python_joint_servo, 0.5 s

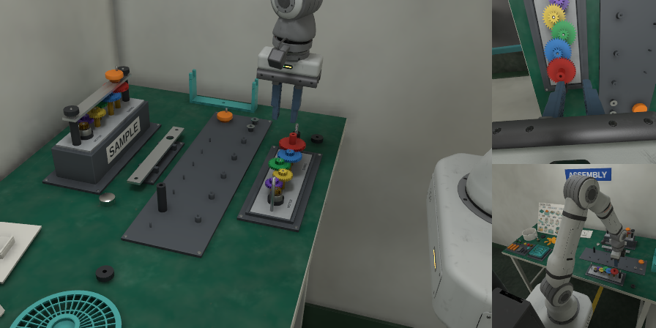R joints 25 23 125 0 30 68, 443 -176 112, 2 -1 -100, 100 -3 2, 24. Torso joints 511. Base. Camera 307 709 568, 19 -82 -54, -97 -25 3
arm.servo_j([0.428, 0.396, 2.190, -0.008, 0.530, 1.178])
arm.gripper.move(0.024)
torso.move(0.511)
base.move(0.000, 0.000, 0.000)

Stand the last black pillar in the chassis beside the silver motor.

arm.servo_j([0.182, 0.444, 2.122, -0.027, 0.483, 1.440])
arm.gripper.move(0.028)
